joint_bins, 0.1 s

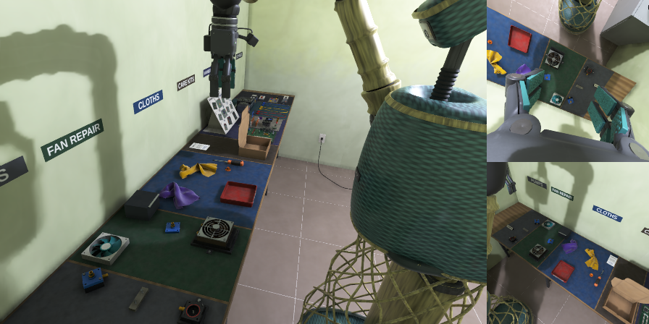R joints 151 7 53 90 -28 -79 49, 637 116 667, 1 -1 -100, -9 100 -1, 89. Torso joints 819. Base. Camera 461 847 858, 13 -87 -48, -98 -18 6

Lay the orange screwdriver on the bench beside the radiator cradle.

124 137 129 136 118 129 111 138 128 128 128 128
